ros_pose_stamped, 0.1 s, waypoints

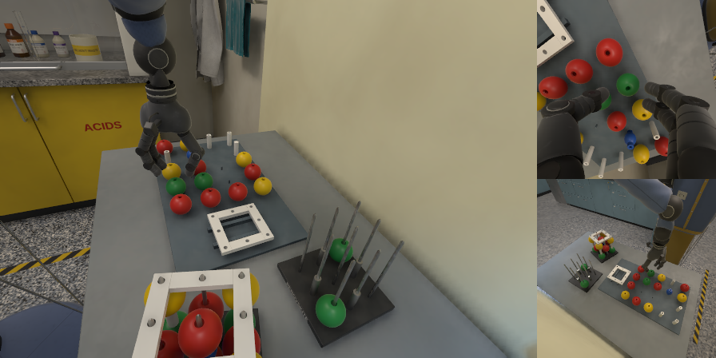R 622 8 98, 0 0 -100, -88 47 0, 57, tips 0 -40 177, 15 39 178, -15 39 178. Base. Camera 628 -567 471, 34 74 -59, 93 -35 9
pose: {position: {x: 0.6220, y: 0.0079, z: 0.0978}, orientation: {x: -0.516, y: 0.857, z: -0.001, w: 0.001}}
gripper: {position: 0.0566}
thumb: {thumb_x: 0.0000, thumb_y: -0.0403, thumb_z: 0.1765}
index: {index_x: 0.0152, index_y: 0.0387, index_z: 0.1781}
middle: {middle_x: -0.0152, middle_y: 0.0387, middle_z: 0.1782}
base: {forward: 0.0000, left: 0.0000, turn_left: 0.000}

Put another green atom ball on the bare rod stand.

pose: {position: {x: 0.6212, y: 0.0083, z: 0.0516}, orientation: {x: -0.512, y: 0.859, z: -0.001, w: 0.001}}
gripper: {position: 0.0568}
thumb: {thumb_x: 0.0000, thumb_y: -0.0397, thumb_z: 0.1766}
middle: {middle_x: -0.0152, middle_y: 0.0390, middle_z: 0.1782}
base: {forward: 0.0003, left: 0.0000, turn_left: 0.000}
